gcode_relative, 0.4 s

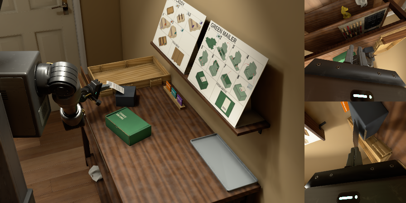R 704 -328 913, 75 -63 -22, 0 33 -94, 0. L 460 -11 931, 36 -54 -76, 90 0 43, 13. Base. Camera -1060 -572 1969, 84 -1 -55, -1 -100 0

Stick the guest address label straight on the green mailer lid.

T1 G91 G1 X-34.2 Y46.5 Z4.6 A-2.2 B-1.3 C15.6 S0.0
T2 G91 G1 X42.5 Y2.3 Z-2.0 A-3.3 B6.4 C4.1 S1.4
